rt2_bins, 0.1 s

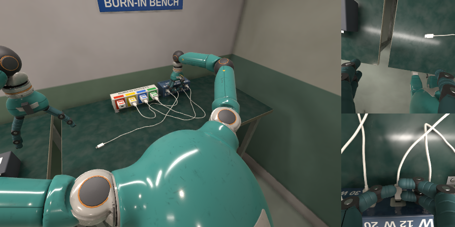R 611 -402 47, 1 3 -100, 8 100 3, 4, tips 0 -11 129, 12 8 130, -12 11 131. L 391 301 224, -1 0 -100, 0 -100 0, 126, tips 0 75 145, 12 -74 147, -12 -74 147. Base. Camera -142 193 600, 63 -47 -62, -58 -81 2

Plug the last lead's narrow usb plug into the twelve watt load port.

0 130 127 128 128 128 128 255 128 128 128 128 128 128 128 128 128 128 128 128 128 128 128 0 128 128 128 128 128 128 128 128 128 128 128 128
